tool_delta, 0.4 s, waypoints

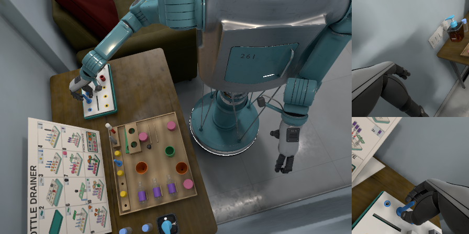R -468 891 490, -4 100 -7, -99 -5 -13, 23, tips 15 28 125, 24 66 125, 6 67 126. L 265 742 188, 0 100 0, -1 0 100, 96, tips 15 12 123, 21 -106 124, 4 -106 125. Base. Camera 1717, -7 92 39, 100 7 0

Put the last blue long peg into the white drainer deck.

R550486436502499500501t500501500i500499500m500499500 L500500500 B500500500
